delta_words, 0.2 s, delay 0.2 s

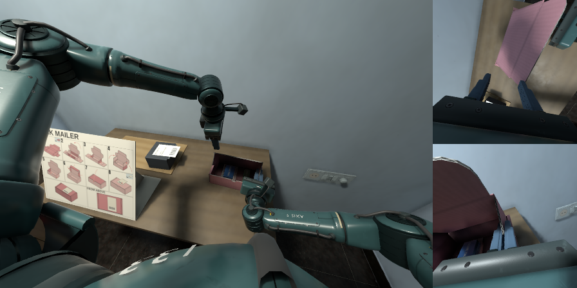R 177 480 376, 31 17 93, 94 5 -33, 2. L 6 334 416, 10 95 29, -14 30 -94, 60. Base. Camera 569, 0 65 76, 100 0 0

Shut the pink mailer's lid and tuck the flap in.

R down 2 tipnear 1 close 2 L right 52 down 9 near 5 tipnear 10 cw 7 tipleft 5 B500500500
